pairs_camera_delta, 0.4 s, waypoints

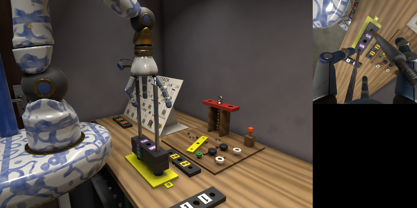R -37 -8 669, 1 96 28, 83 -17 53, 120, tips 0 -36 145, 73 42 146, -73 42 145. Base. Camera 431, -3 -96 -28

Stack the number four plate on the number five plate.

position x=-48 y=-146 z=+14 rotation rx=-0.2 ry=-0.1 rz=+0.5 grip=-1 thumb thumb_x=+0 thumb_y=+1 thumb_z=+0 index index_x=+0 index_y=+0 index_z=+0 middle middle_x=+0 middle_y=+0 middle_z=+0
